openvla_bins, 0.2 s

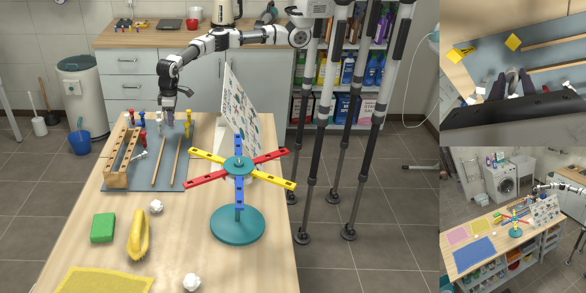R -194 -104 1564, 1 82 57, -1 57 -82, 31. Base. Camera 1741, -1 -82 -57

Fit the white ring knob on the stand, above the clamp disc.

135 97 105 128 127 127 0 128 128 128
